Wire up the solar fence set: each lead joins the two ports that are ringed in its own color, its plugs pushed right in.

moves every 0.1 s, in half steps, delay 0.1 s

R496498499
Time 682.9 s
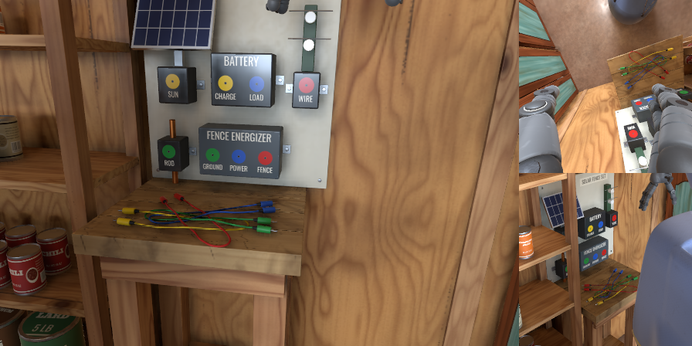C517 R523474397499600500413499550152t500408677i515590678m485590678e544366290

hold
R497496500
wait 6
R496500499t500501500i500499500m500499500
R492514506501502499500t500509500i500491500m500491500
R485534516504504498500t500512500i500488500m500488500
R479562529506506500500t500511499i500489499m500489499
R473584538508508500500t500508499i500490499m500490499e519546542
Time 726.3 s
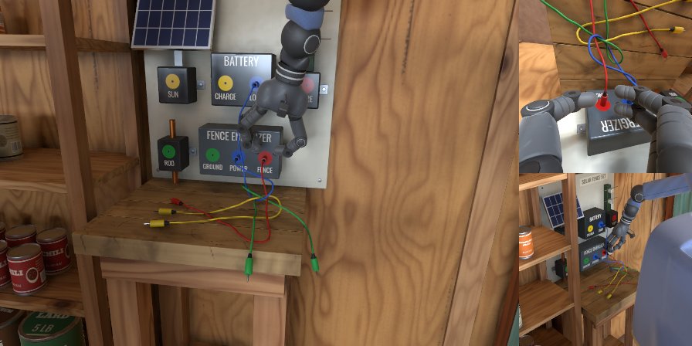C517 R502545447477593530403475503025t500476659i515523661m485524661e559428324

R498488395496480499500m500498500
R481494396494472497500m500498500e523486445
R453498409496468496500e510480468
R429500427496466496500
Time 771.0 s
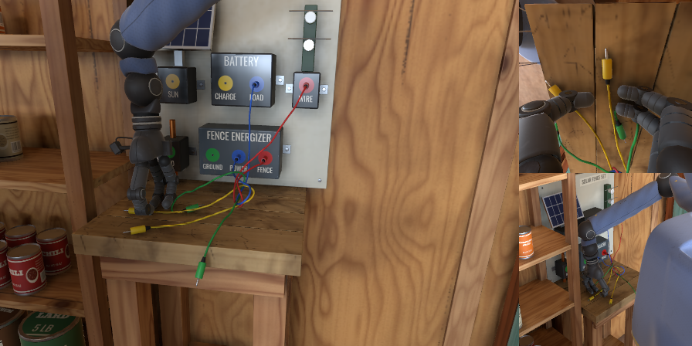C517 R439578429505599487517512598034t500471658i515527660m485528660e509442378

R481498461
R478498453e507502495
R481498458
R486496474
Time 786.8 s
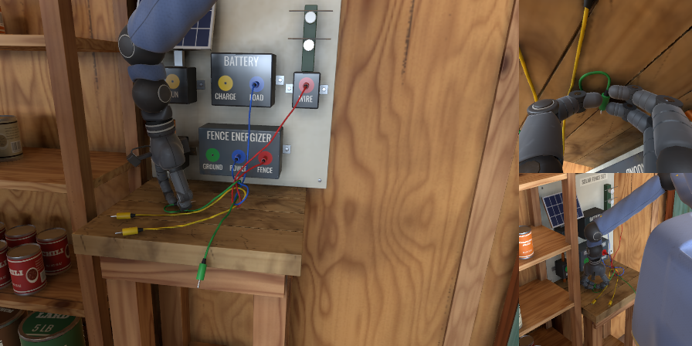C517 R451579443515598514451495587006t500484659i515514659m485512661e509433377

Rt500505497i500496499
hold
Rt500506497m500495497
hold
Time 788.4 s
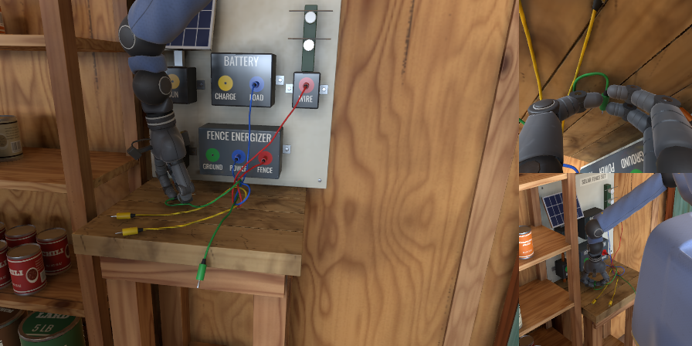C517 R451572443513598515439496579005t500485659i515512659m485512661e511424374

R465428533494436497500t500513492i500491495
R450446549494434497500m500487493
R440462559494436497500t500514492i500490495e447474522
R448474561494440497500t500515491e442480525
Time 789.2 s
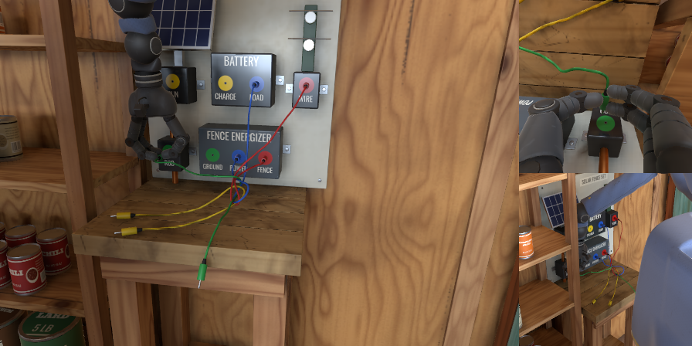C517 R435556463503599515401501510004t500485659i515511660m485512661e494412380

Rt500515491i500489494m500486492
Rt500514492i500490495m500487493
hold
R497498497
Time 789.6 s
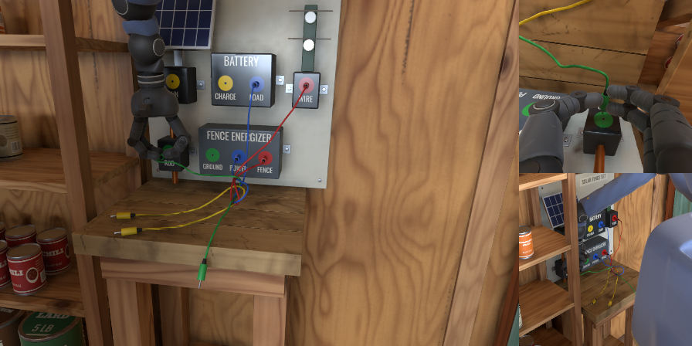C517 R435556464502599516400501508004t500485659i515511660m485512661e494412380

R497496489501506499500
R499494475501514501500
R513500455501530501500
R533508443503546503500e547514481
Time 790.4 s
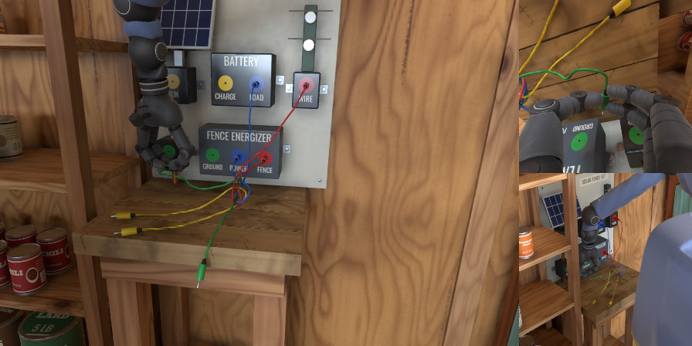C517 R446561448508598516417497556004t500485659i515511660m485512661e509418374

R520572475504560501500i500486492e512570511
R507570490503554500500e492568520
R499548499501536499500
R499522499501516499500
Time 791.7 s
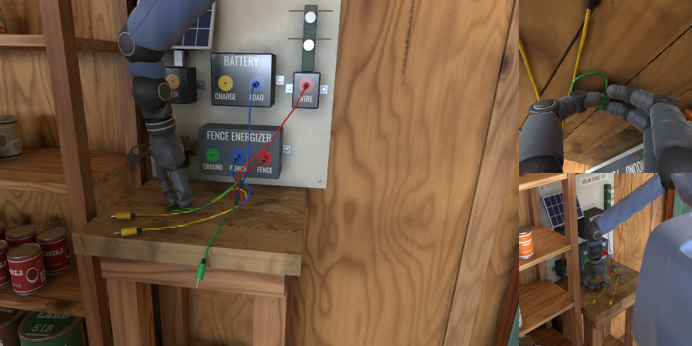C517 R451578443515598514451495587005t500485659i515512659m485512661e510432377

Rt500488501i500514501m500513499
Rt500488501i500513501m500513500
Rt500494500i500506500
Ri500502500m500502500
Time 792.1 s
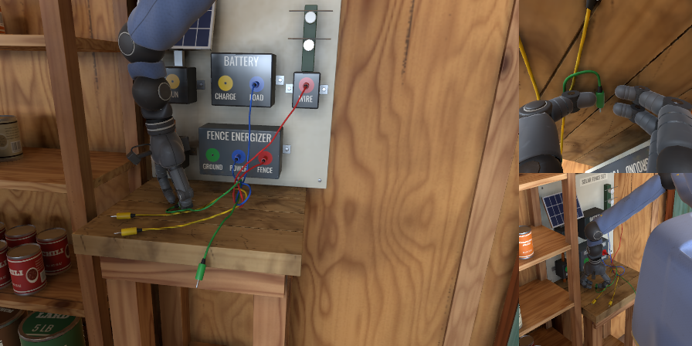C517 R451578443515598514451495587030t500473659i515525660m485525659e510432377

hold
hold
hold
R499490499
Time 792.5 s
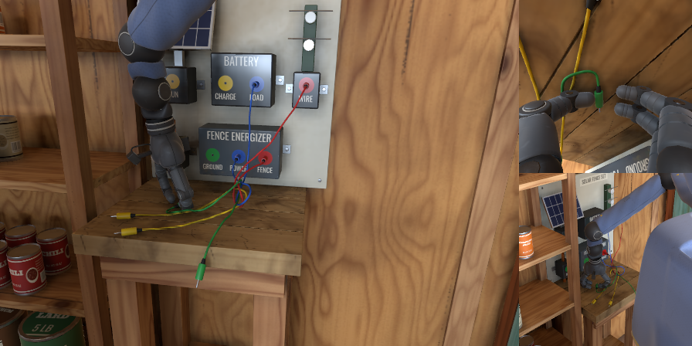C517 R451578443515598514451495587030t500473658i515525660m485525660e510432377

R499478499
R497468500
R496462499
R496462499
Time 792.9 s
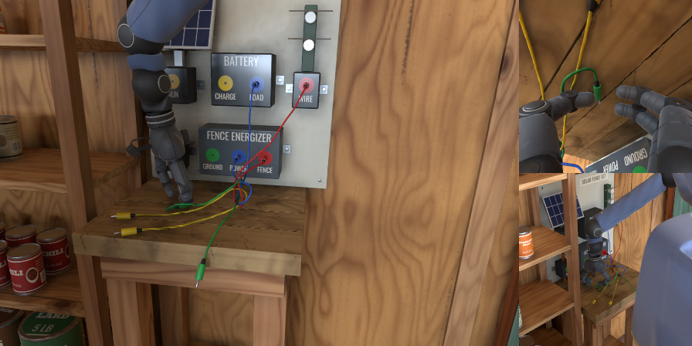C517 R451573443514598514451495587030t500473659i515525660m485525660e510428376

R499466499e503478494
R500478500
R497490500
R497496500
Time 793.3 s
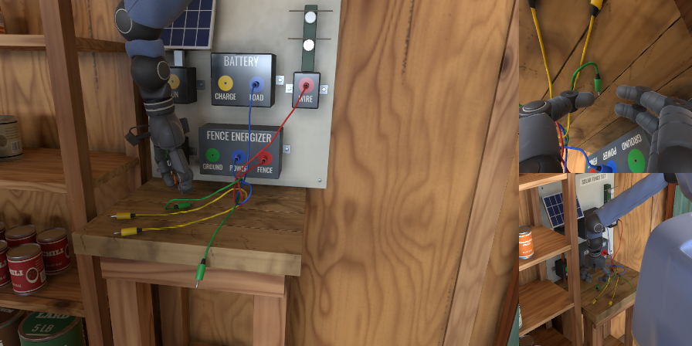C517 R451568443515598514451495587030t500473659i515525660m485525660e511425375

hold
hold
R495506493501498499500t500503500i500499500
R494516486503494497500t500507498i500496499m500496499
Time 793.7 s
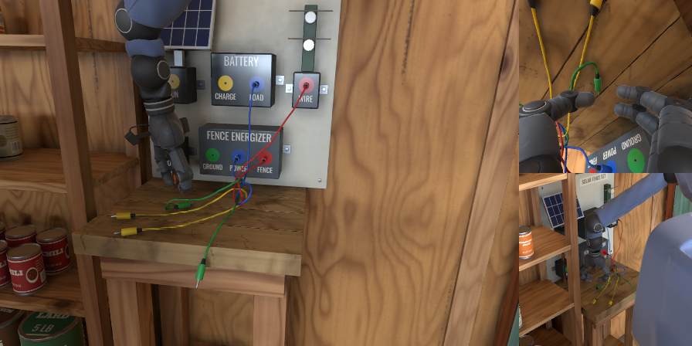C517 R451568443515598514450495587030t500473659i515525660m485525660e511425375

R493530480504490496500t500502500i500499500m500499500
R493538480504490496500t500506498i500495499m500496499
R495538487504492496500t500499501i500499501m500499501e496524507
R498530496t500502499i500497499m500497499e492520509
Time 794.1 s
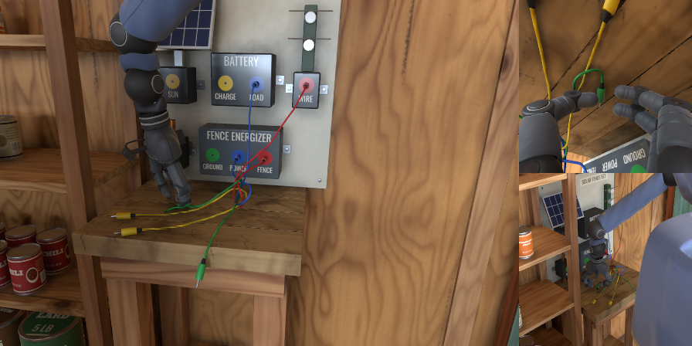C517 R450576440517597518444494583021t500479657i515522659m485522659e510429376

R496518499t500497501i500501501m500501501
R497510500t500498501m500500501
R499504499
hold
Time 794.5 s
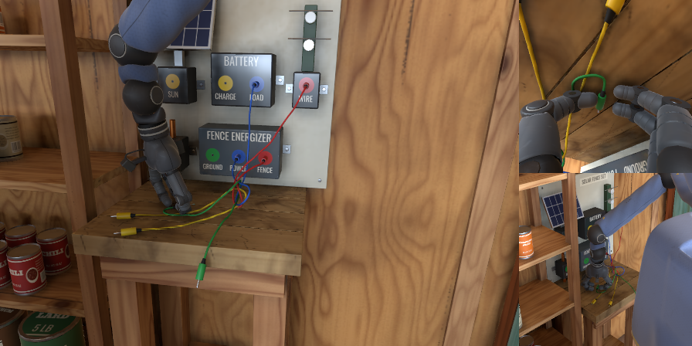C517 R450579440517597519444494583023t500476658i515522659m485522660e510431377

hold
R498500496t500504500i500497501m500496500
Rt500505500i500496501m500495500
Rt500505500i500496501m500495500
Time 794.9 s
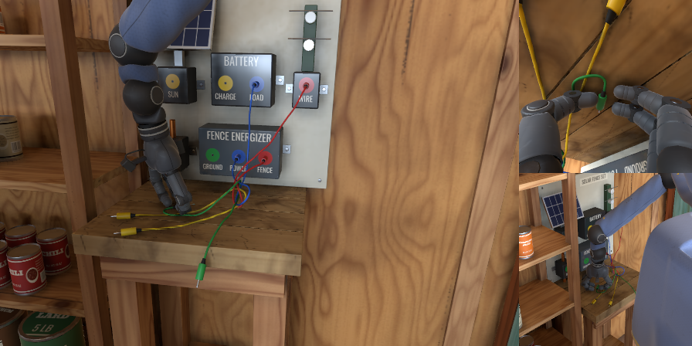C517 R450579439516597519444494583018t500479658i515520660m485519660e510431377

Rt500504500i500495501m500495500
Rt500503500i500495500m500495500
Rt500503500m500495500
Rt500503500i500496501m500495500
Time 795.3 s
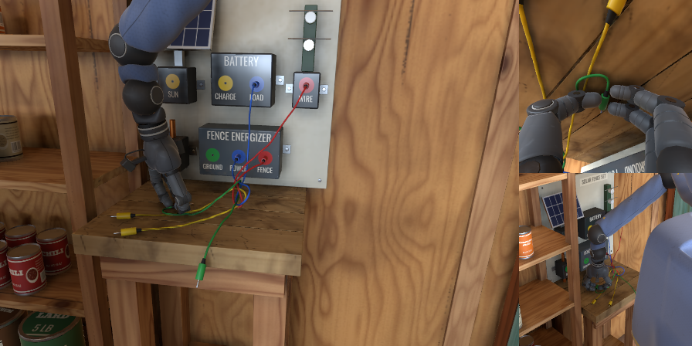C517 R450579439516597519444494583008t500483659i515515659m485513660e510431377

Rt500504500i500496501m500495500
Rt500499500i500496501m500500499
Rt500507496i500496498m500493496
Rt500514491i500490495m500488493
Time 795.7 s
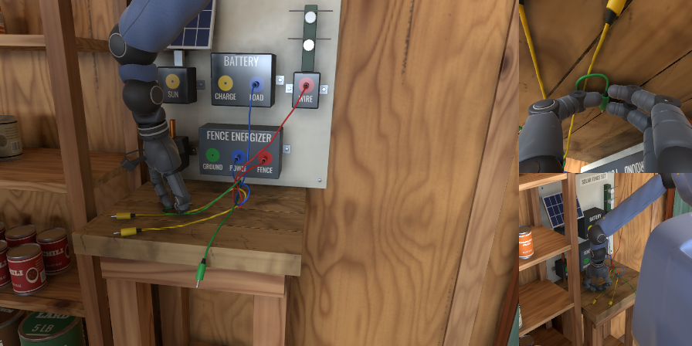C517 R450579439516597519444494583006t500484659i515512660m485512661e510431377

Rt500519487i500487492m500483490
Rt500519488m500483490
Rm500482490
Rt500517489i500490495m500483491
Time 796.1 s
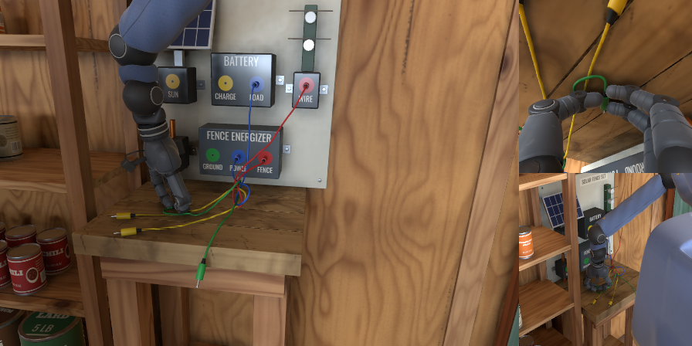C517 R450579439517597519444494583004t500485659i515510658m485513661e510431377

Rt500518488i500489494
R499500499t500519488i500488494m500482490
Rt500519487
Rm500481489
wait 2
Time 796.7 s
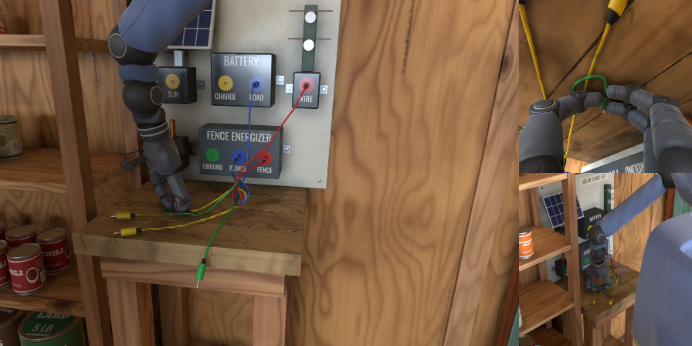C517 R450579439517597519444494583004t500485659i515510659m485513661e510431377

R497492500
R499482499500498500500
R497460500499484499500t500518488i500489494m500482490
R496434502497466497500t500514491i500491495m500485492e512448481
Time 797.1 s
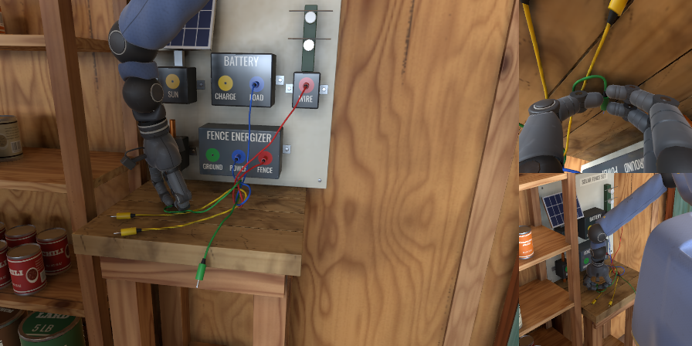C517 R450575439516597519440494580004t500485659i515510659m485513662e511428376

R484420515496454499500t500515490e502434483
R469422534496446499500t500517489i500489494m500483491e487436491
R454438553496442496500t500519487i500488493m500482489
R446456565496440496500i500487493m500481489
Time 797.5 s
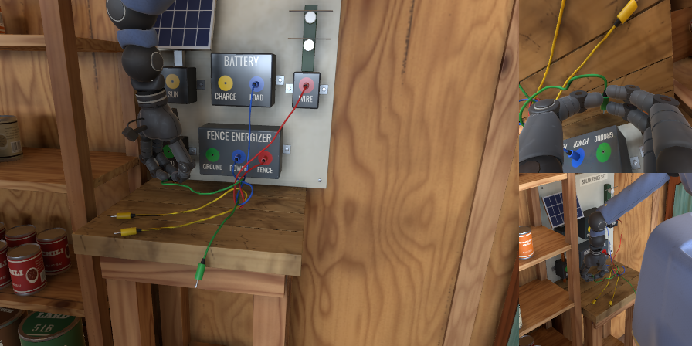C517 R444560446510597522414497552004t500485659i515510659m485513662e507414374

R448470572497444497500t500520487
R457478571497448497500e456492522
R472486558500462497500e461494519
R486494539501478499500
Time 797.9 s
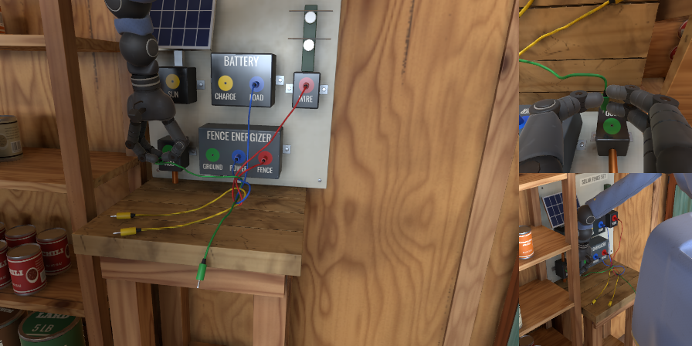C517 R435556460504598522401500517004t500485660i515510659m485513662e498411378

R498498520500490500500
R499498507t500517489i500489494m500483490
R499498501503500500500t500515490i500491495m500484491
hold
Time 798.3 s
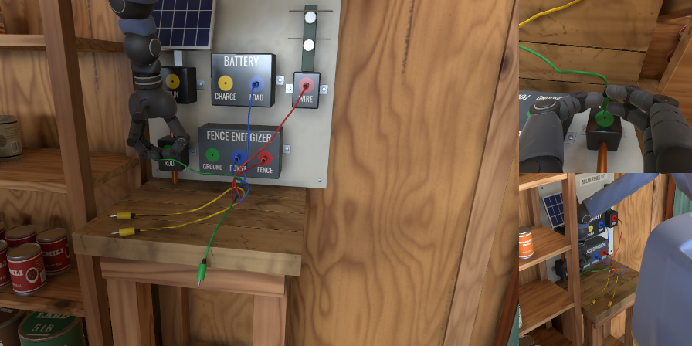C517 R435556463503597522401500513004t500485660i515510659m485513662e497412379

hold
hold
R496498502
R495498506497498500500
R495498509
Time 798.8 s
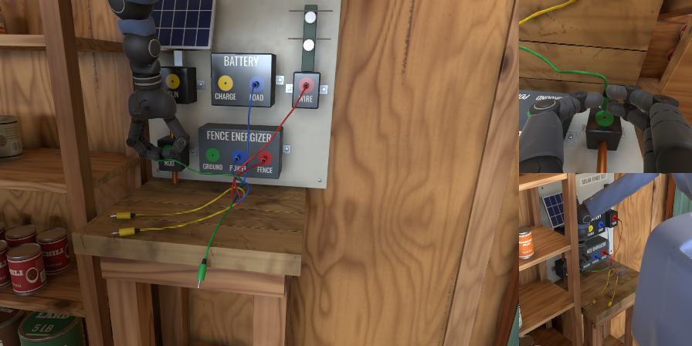C517 R435556464503597523401500512004t500485660i515510659m485513662e497412379

R496498510
R498498511
R499498510
R499498510
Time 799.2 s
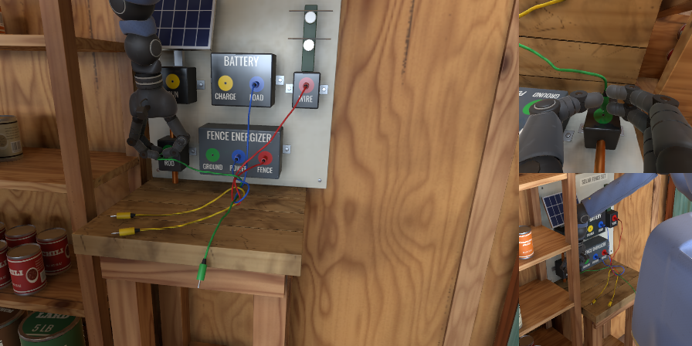C517 R435556466503598522401500512004t500485660i515510659m485513662e496413380

R499498510
R499498510
R501498511
R499496513t500517489i500489494m500483491
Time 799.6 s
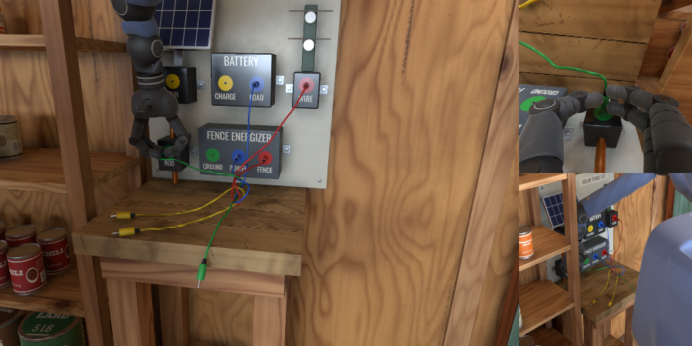C517 R435556468503598521401500512004t500485660i515510659m485513662e495413380

R499498513t500518488i500488493m500482490
R501498514t500520486i500487492m500480488
R501496517
R501496520
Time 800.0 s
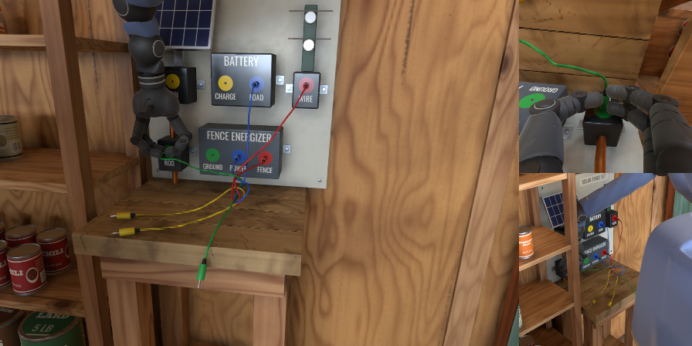C517 R435556470503598521401500512004t500485660i515510659m485513662e494414381

R501498517
R501498520
hold
R501496514
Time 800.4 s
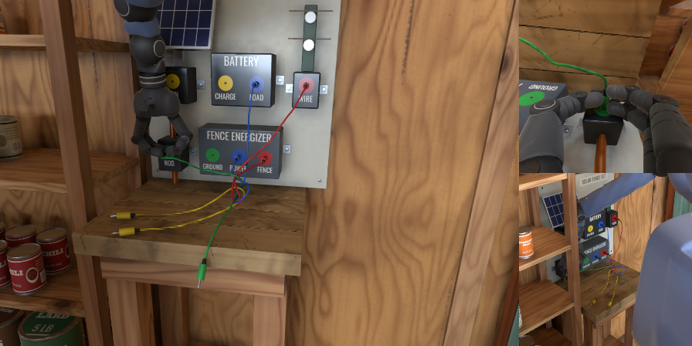C517 R435556471503598521401500512004t500485660i515510659m485513662e494415381

R499496510
R499496504
R499496501
R497496500
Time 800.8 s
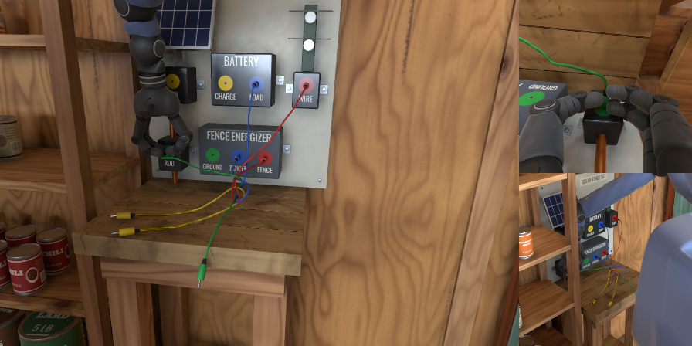C517 R435556470503598521401500512004t500485660i515510659m485513662e494414381

hold
hold
R497498500t500518487i500488493m500482489
Rt500508494i500498497m500493494
R497496497t500495497i500509500m500506497
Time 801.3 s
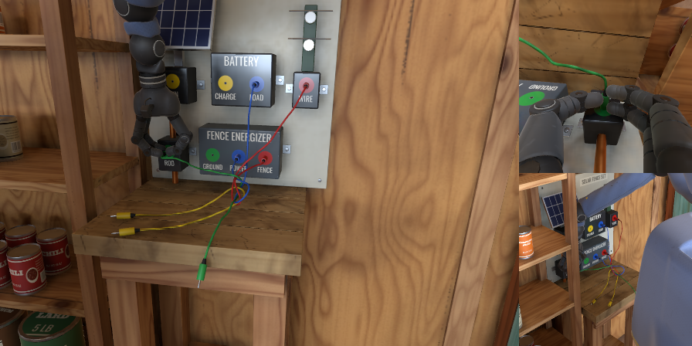C517 R435556470503598522401500512004t500485660i515510659m485513662e494414381

Rt500489499i500514501m500511498
Rt500488501i500514502m500512499
R497498500t500493501i500508501m500508500
Rt500498500i500502500m500503500
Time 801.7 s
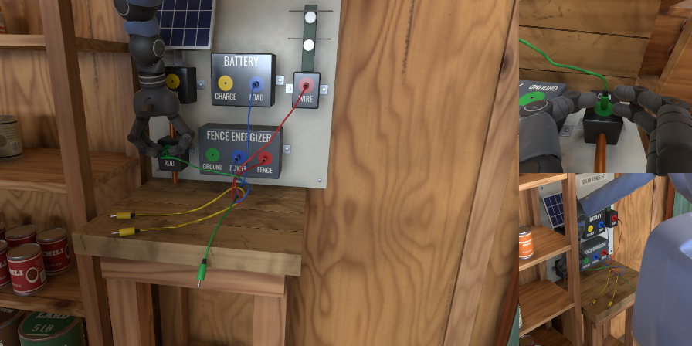C517 R435556470503598522401500512027t500474659i515524660m485524660e495414381

R499496499
R497480494500498500500
R495464487499492499500
R494454468493474499500
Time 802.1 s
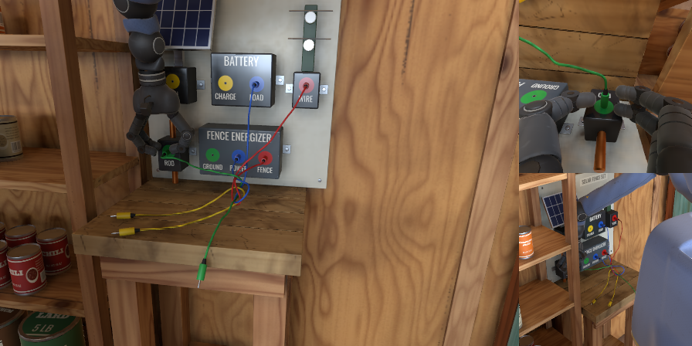C517 R435552469502598521400500509028t500474658i515524660m485524660e495412380

R493456448484454499500e508454480
R498474436480442498500e502458483
R505496432480438495500e497468489
R515510430481438494500e493476493
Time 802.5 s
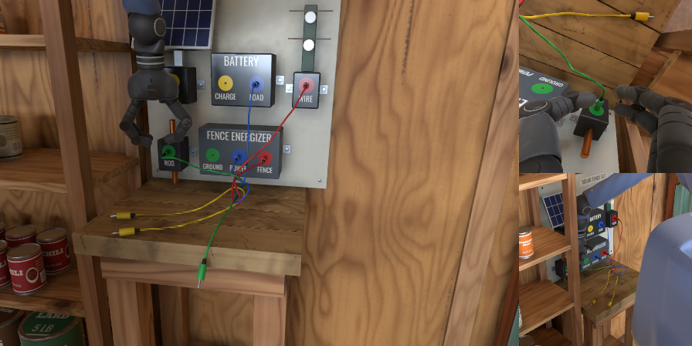C517 R435547456498599510404501470028t500474659i515524660m485524660e497402375

R522514434480440492500e484474496
R527516432480440490500e489490501
R527514435484438488500e494500503
R528516434485438487500e500508503
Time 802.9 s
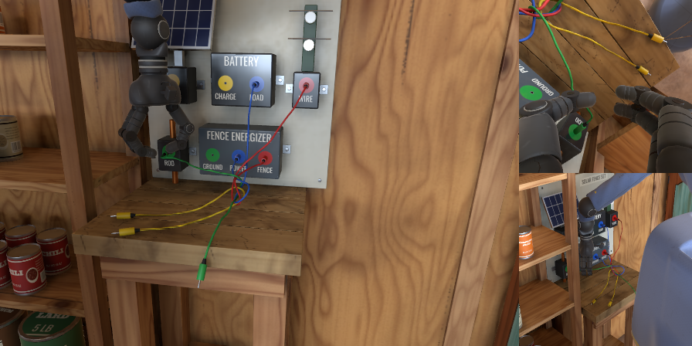C517 R441550442503600498428501431028t500474659i515524660m485524660e495398374

R528514434487440485500e495508506
R525516434489440482500e496512507
R527516435491440481500e496510507
R528518434492440479500e486498506
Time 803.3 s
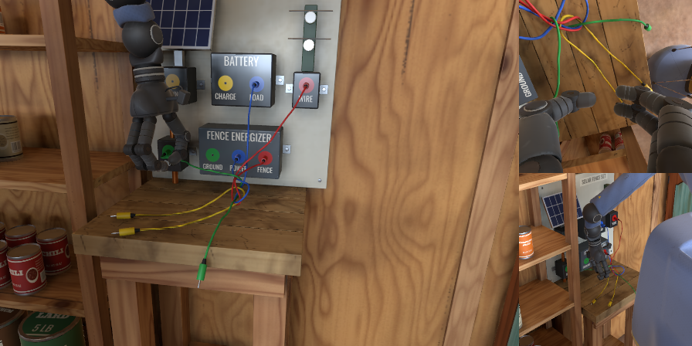C517 R448554428516599495465501406028t500474659i515524660m485524660e496399374

R530516435495438479500e478486504
R528516434496438480500e499502501
R529516432499440480500e513514501
R531518433502440480500e528528499
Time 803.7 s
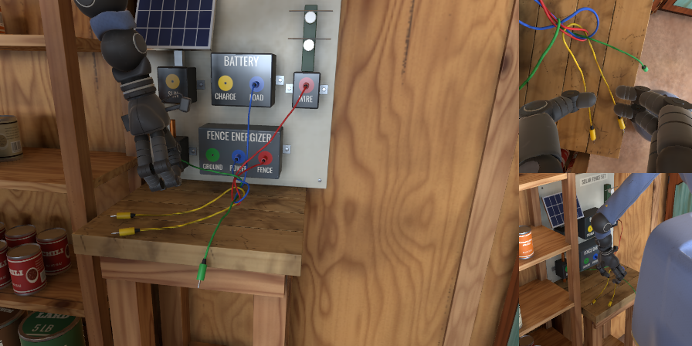C517 R456558414531595504511501401028t500474659i515524660m485524660e495397374

R529520432502440480500e545548498
R529522432505440480500e551552495
R530522435508440483500
R531524433511440483500
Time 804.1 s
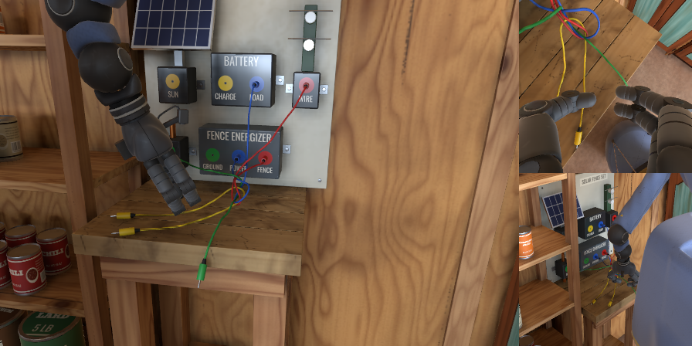C517 R463563400537590524554501416028t500474659i515524660m485524660e504406372

R530524435512440484500e553552486
R528532436512440487500e593586469
R530536443512444490500e610590451
R522532461511456491500
